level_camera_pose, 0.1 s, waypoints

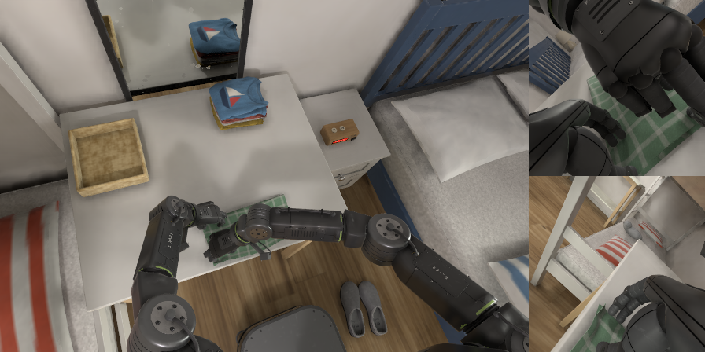R 16 926 153, 0 100 -1, -93 -1 -36, 31, tips 13 17 104, 20 60 105, 5 61 106, -8 34 55, -18 33 50. L -18 935 238, 2 100 -1, -93 2 -36, 31, tips 13 -17 105, 20 -61 106, 5 -61 105, -8 -34 56, -18 -32 50. Base. Camera 1748, 14 91 39, 99 -15 0
R504731288500600499407499464031t500500500i500500500m500500500r500500500l500500500 L495734310502600499407502464031t500500500i500500500m500500500r500500500l500500500 B500500500

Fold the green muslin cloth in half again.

R504733288499600498407499464031 L495734309503600499407502464034t499504501i500501500m500499500
